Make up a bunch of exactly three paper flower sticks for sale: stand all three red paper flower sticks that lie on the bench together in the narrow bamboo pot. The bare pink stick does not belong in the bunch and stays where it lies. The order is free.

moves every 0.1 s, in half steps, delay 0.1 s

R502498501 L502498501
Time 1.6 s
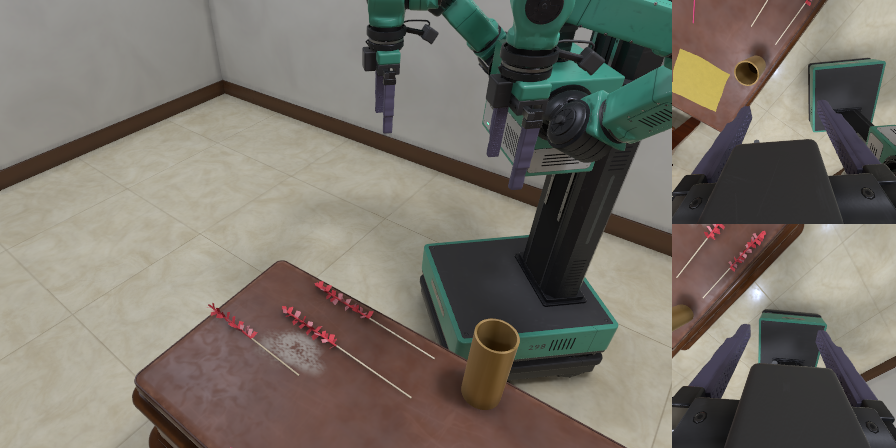C538 R519606470500600500490500600080e553560535 L558595404500600500490500600080e629559408

R502494501 L502492501
R502480501e500482500 L502478501e500482500
R502462501e500464500 L503462503e500464500
R503452503e500456500 L502454504e500456500
R503452503e501458498 L502452504e497456500
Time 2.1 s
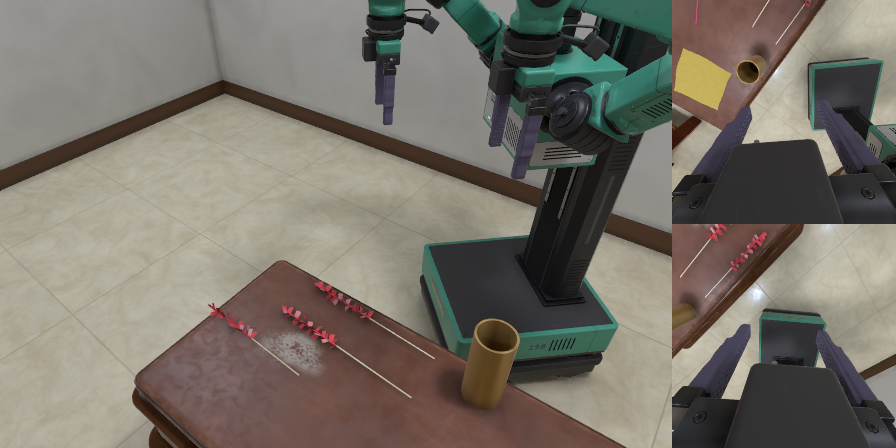C538 R519601470500600500490500600080e553556535 L559589404500600500490500600080e628554408

R500456503e500460500 L502456501e497458500
R500468503e499462502 L502468501e501462498
Re499480502
hold
hold
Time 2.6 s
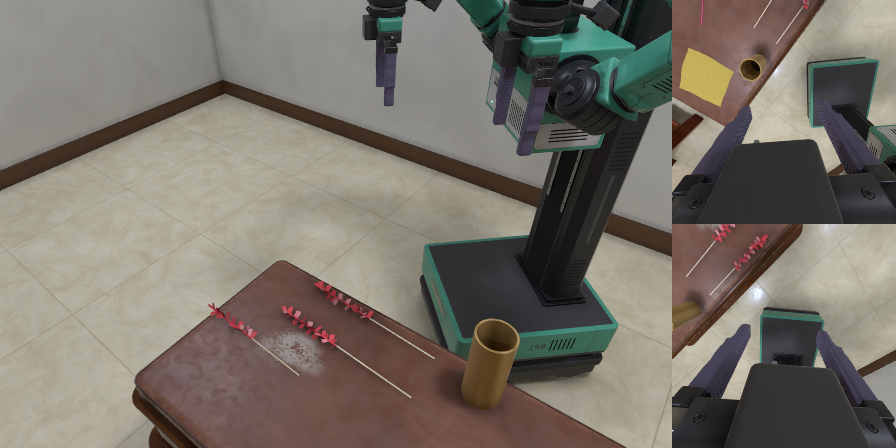C538 R519593470500600500490500600080e553546535 L559581404500600500490500600080e629545408

hold
hold
hold
R502498501 L498498499
L493498492500502503500
L487502484502506507500
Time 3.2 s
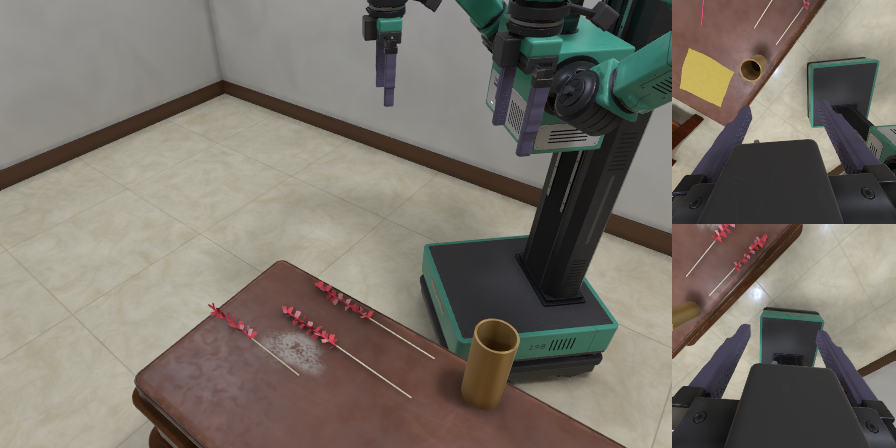C538 R519593470500600500490500600080e553546535 L558581404500600500491500600080e628545408

L482504475502508510500e491522472
L474508466501508511500e486530463
L464514458502510514500e481536459
L458520451503512515500e478546457
L454528445505512517500e474554456
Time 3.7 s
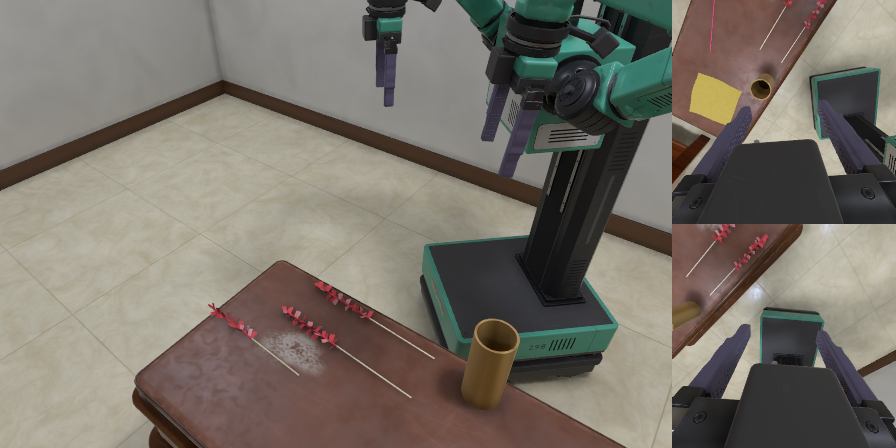C538 R519593470500600500490500600080e553546535 L550584394490599504499496600080e625551400

L448538440503512518500e470562455
L444548439502512517500e465570457
L440562441502512517500e457578461
L436576443500514516500e452586467
L433588449500514513500e450594475
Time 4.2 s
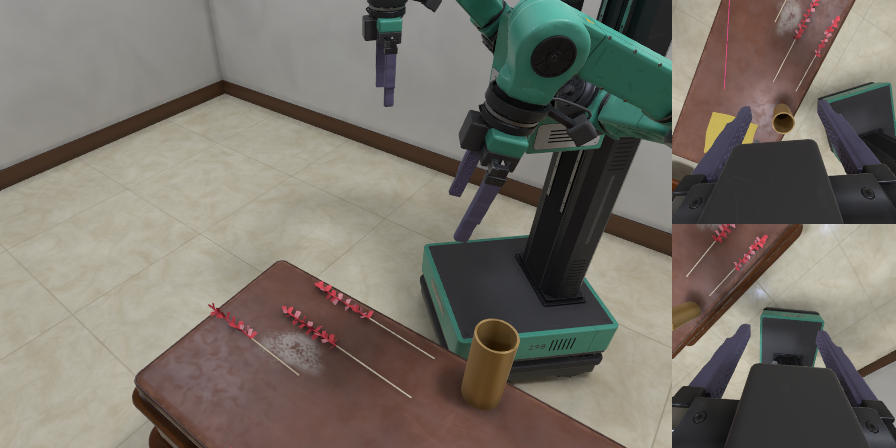C538 R519593470500600500490500600080e553546535 L535598378476596510512493599080e616569388

L434602457500512510500e447598486
L434614470498512509500e445598495
L436622484496514505500e443598508
L438626501495516503500e442594518
L442630518494518501500e446590529
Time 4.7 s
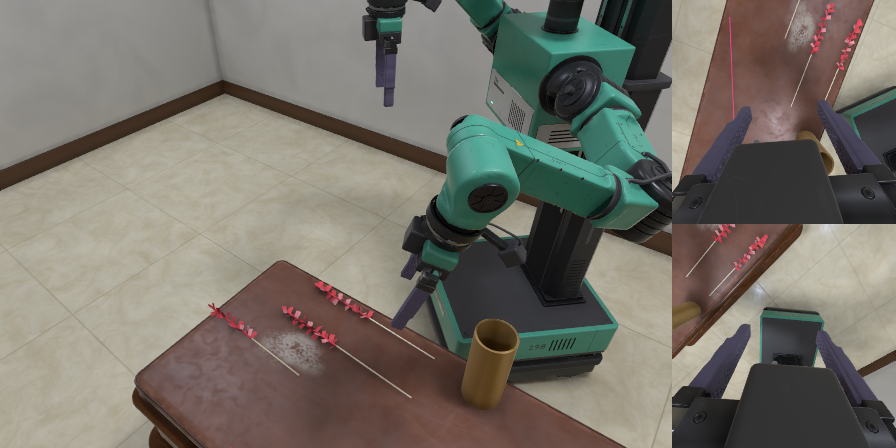C538 R519593470500600500490500600080e553546535 L517629369471595514526493596080e601596385

L449630531494518498500e447586537
L454622545494520498500e449580544
L459614557493522497500e454572550
L464604564491522495500e459562554
L470592569493522497500e463554555
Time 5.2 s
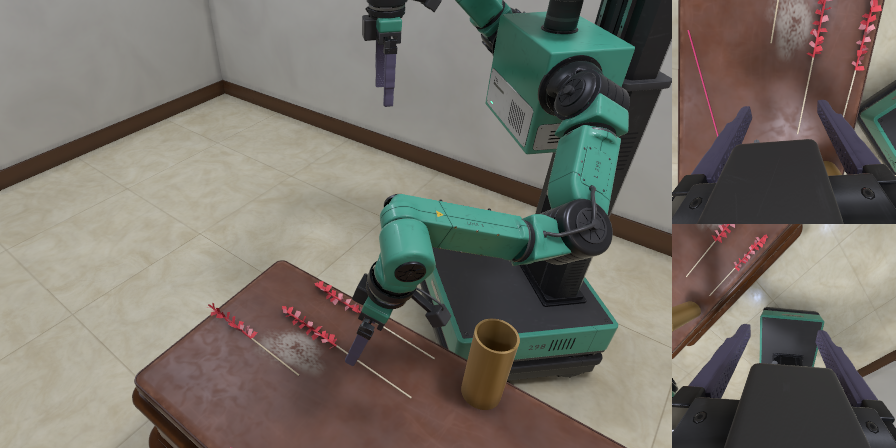C538 R519593470500600500490500600080e553546535 L503663380477596516544496590080e587618396

L475578570493522497500e469546552
L480564563493520497500e474538548
L485550557494516498500e478530544
L490538551496514499500e483522537
L493528541496512499500e487514528
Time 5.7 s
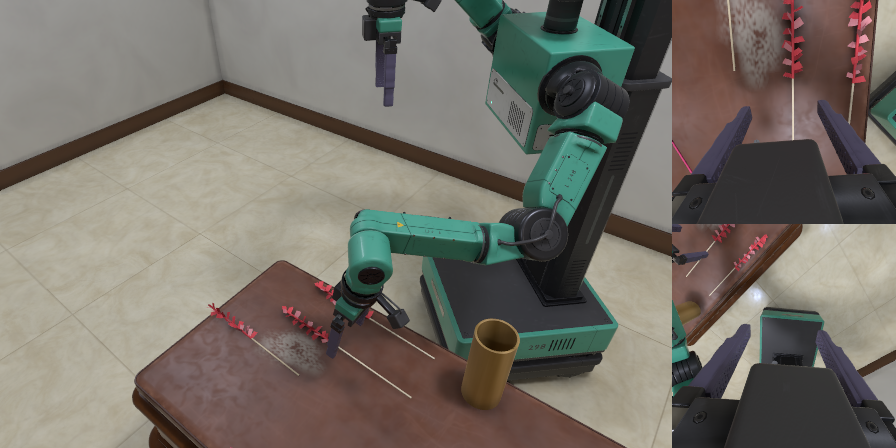C538 R519593470500600500490500600080e554546535 L497682397483598514560499580080e579630410

L494516526498508499500e489508520
L497506513
L501500506
hold
hold
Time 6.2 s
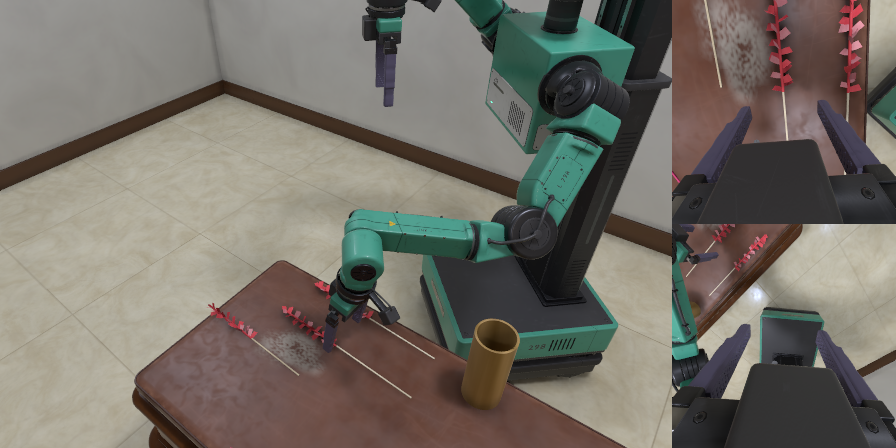C538 R519593470500600500490500600080e554546535 L496686402484598514564499577080e577632414

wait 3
L502496501
hold
L502496501
hold
hold
L502504501499500502485
L503512500499500502460
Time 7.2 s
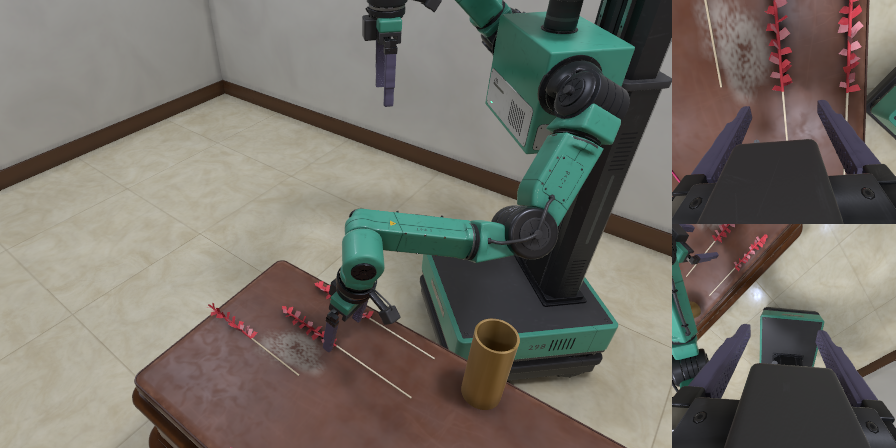C538 R519593470500600500490500600080e554546535 L496686402484598514564500577080e577632414

L502526501498502499460
L499538502498502499474
L499542502499500502500
L499540502
L500528503
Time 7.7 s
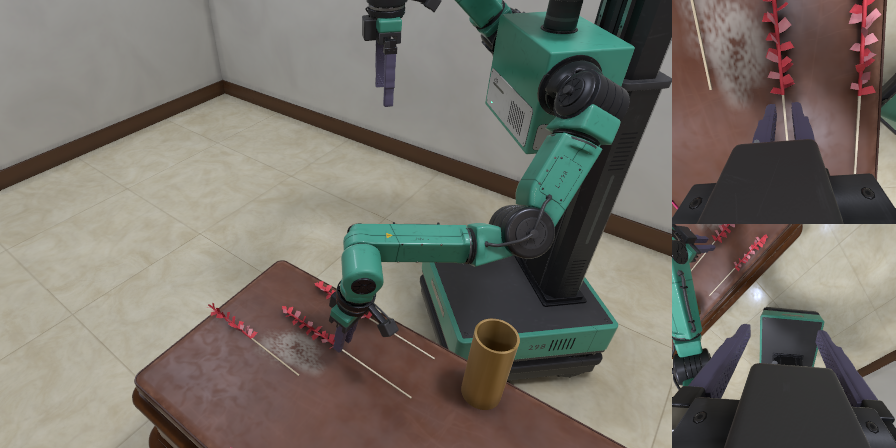C538 R519593470500600500490500600080e554546535 L496696402484598513564500577018e577633415

L500516503
L502508501
L500504500
hold
hold
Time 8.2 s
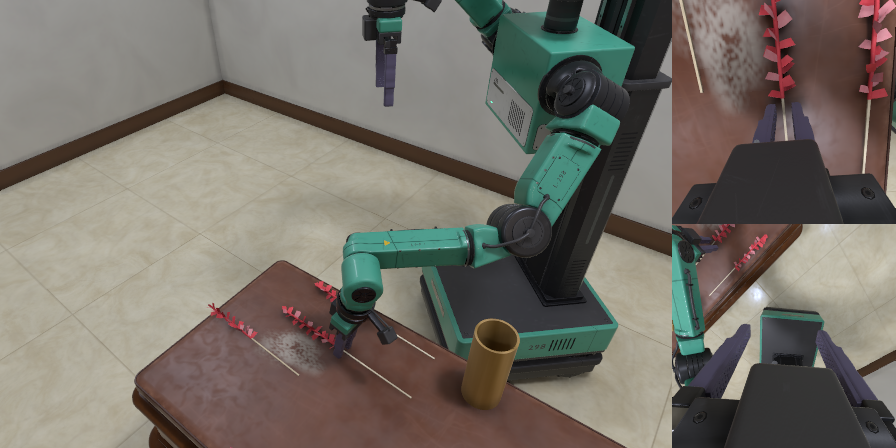C538 R519593470500600500490500600080e553546535 L496700402484598513564500577018e576634417

hold
L502498501500500500482
hold
hold
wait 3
L503486503
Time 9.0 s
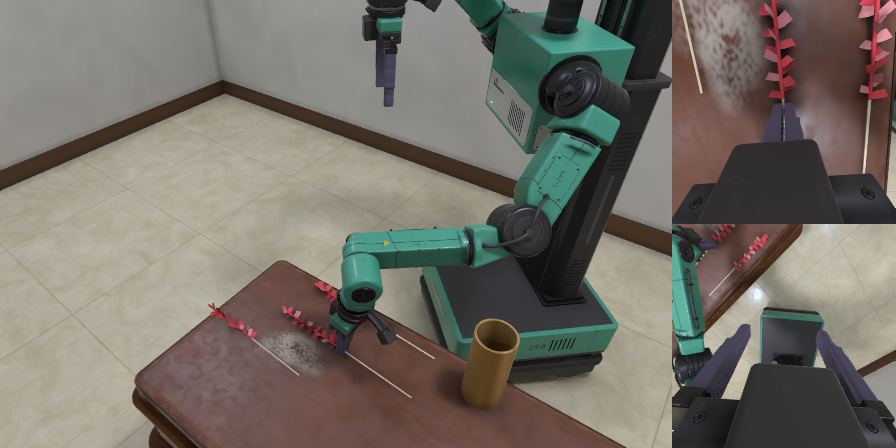C538 R519593470500600500490500600080e554546535 L496700402484598513564500577002e576633417

L503474503
L499456502496496505500
L492442504494490511500
L478438495491480518500
L467440481487470526500
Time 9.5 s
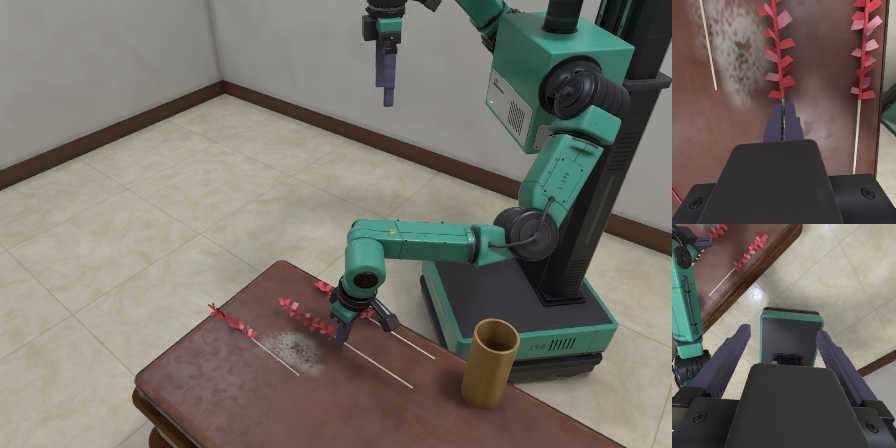C538 R519593470500600500490500600080e553546535 L495691403479597510561505579002e579635415

L464442474485466531500
L467442474484464533500
L476438473482464535500
L484436472482464535500
L493436471482464535500
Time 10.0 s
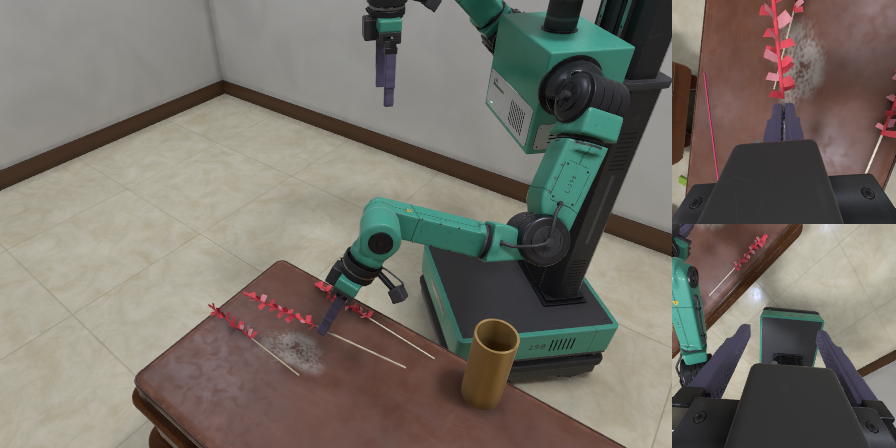C538 R519593470500600500490500600080e553546535 L486675396453587486529530591002e585638416

L499434469482464532500
L508432468482464532500
L517430470481464533500
L527428473481462533500
L536428475481462533500
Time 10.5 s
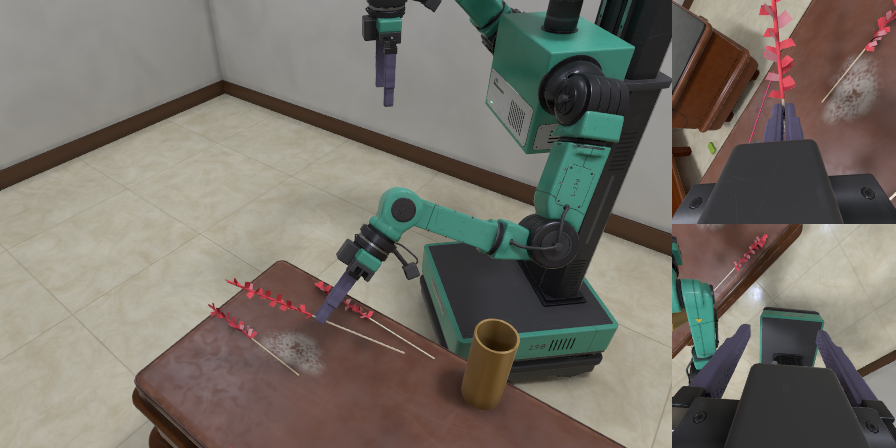C538 R519593470500600500490500600080e553546535 L487656387439565454485547587002e592643420

L544428477481464533500
L552428477482464532500
L562430481482462532500
L571430485482462532500
L577432490481462533500
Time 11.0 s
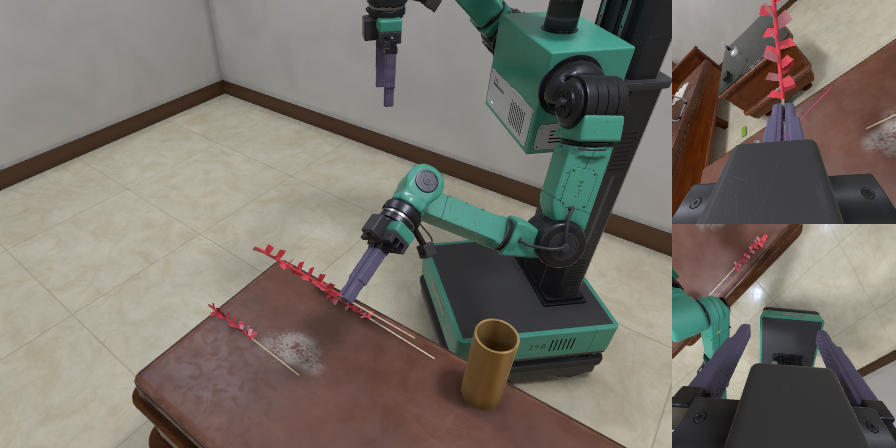C538 R519593470500600500490500600080e553546535 L500637380445536425442548566002e598647425

L583434495481462533500
L593438503482462532500
L600440506482462532500
L605444513481462533500e527502509
L610450519482462532500e526502506
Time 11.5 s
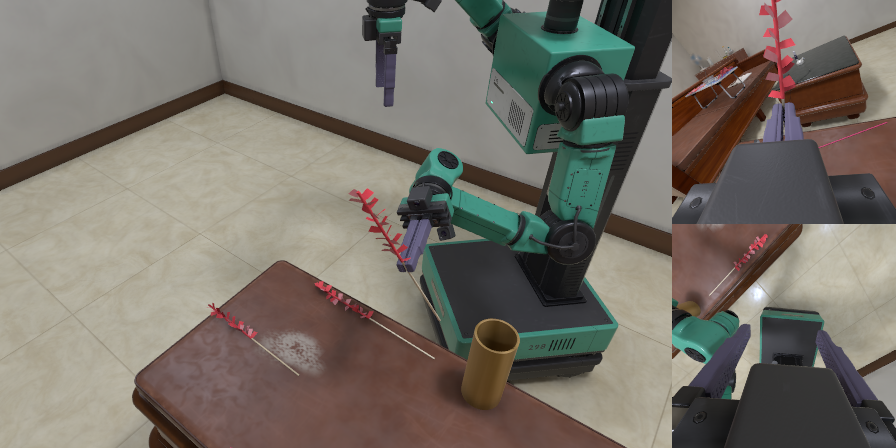C538 R519593470500600500490500600080e553546535 L523619380467508406412532533002e606649430

L612458523483462530500e525502510
L610464527483464530500e526502513
L595474525486468527500e525502520
L579484520489474520500e522504533
L555492511493482512500e517504527
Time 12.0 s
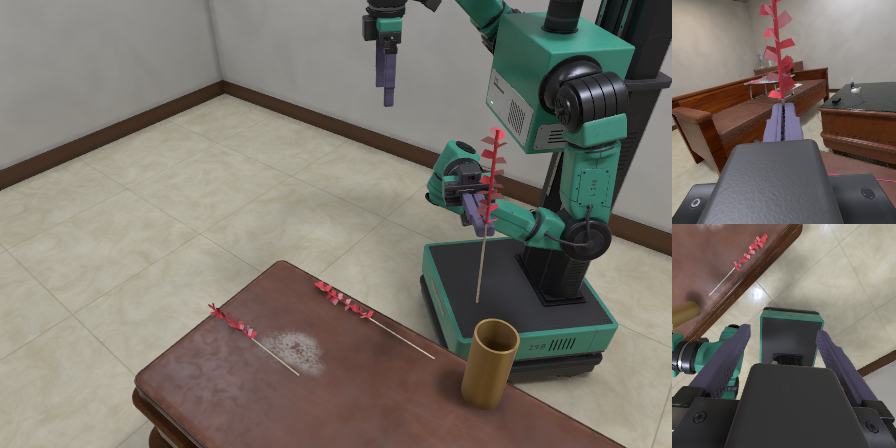C538 R519593470500600500490500600080e553546535 L552608386499488401400507500002e615649433

L532496505497490507500
L514498501497494503500
L506500499
hold
hold
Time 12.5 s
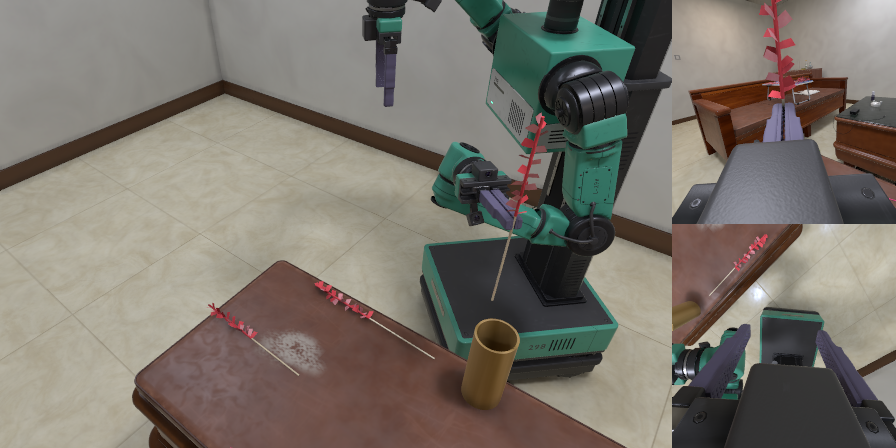C538 R519593470500600500490500600080e553546535 L560607387509484402400500490002e617650436

L501500493
L502502481
L505514468
L506532461
L505556468
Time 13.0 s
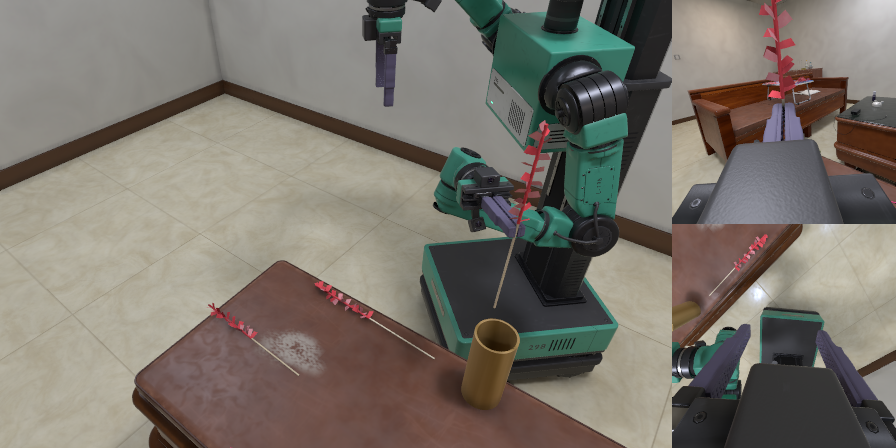C538 R519593470500600500490500600080e553546535 L560609383510484402400500490002e619649435

L502574481503500500500
L502584491507500501500
L502586494509500502500
L502584494509500502500
L502584494512502502500
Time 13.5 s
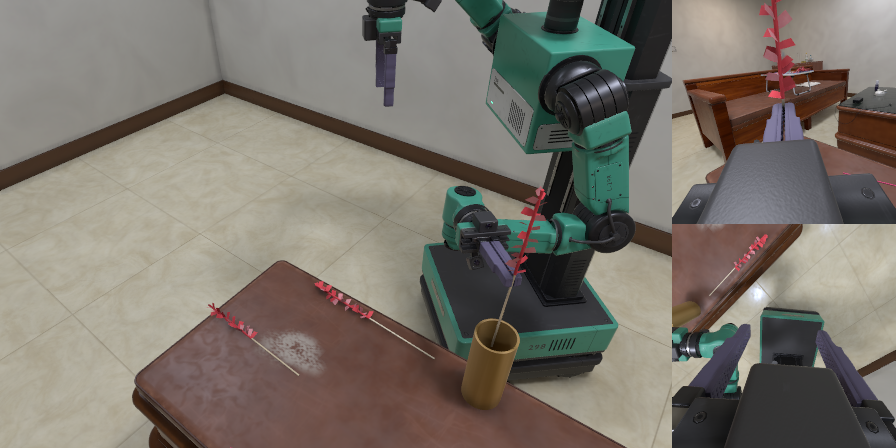C538 R519593470500600500490500600080e553546535 L561629377510487401400500490002e626648436

L501584493512502502500
L501578493510500500500
L501560496507500501500e497500500
L501538498507500501500
L501520498
